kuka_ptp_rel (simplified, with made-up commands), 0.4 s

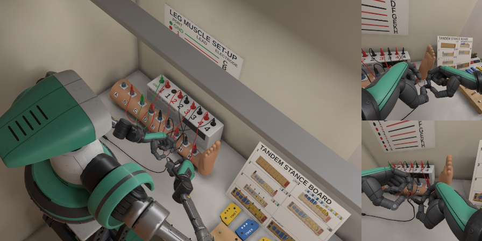R joints 39 76 -84 130 -3 -21 122, 337 -99 991, 0 71 -71, 100 -1 -1, 1, tips 18 35 106, 18 56 108, 7 46 63, -10 43 56, -22 42 51. L joints 42 45 -82 128 4 -45 111, 339 -71 1027, -2 -72 -69, -100 7 -4, 11, tips 17 -28 106, 18 -66 108, 6 -44 74, -10 -40 66, -22 -39 60. Torso joints 418. Base. Camera -264 -632 2420, 44 38 -81, 71 -70 6

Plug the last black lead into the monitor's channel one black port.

R: GRIP(0.0)
L: PTP_REL {A1 0.12, A2 -3.89, A3 1.88, A4 0.98, A5 6.13, A6 -13.20, A7 7.31}
L: GRIP(11.2)
